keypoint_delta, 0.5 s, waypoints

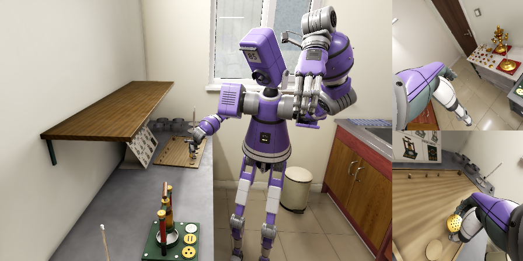R -19 745 1385, 0 100 1, -23 -1 97, 44, tips 15 15 125, 24 74 125, 6 74 125, -10 42 57. L 270 163 587, 0 100 0, 39 0 92, 96, tips 15 12 123, 21 -106 124, 4 -106 125, -13 -107 122. Base. Camera 783, 0 38 93, 100 0 0

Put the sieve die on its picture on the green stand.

R427484424519497512502501474t501512499i498494499m499495499r500501498 L499500500 B500500500
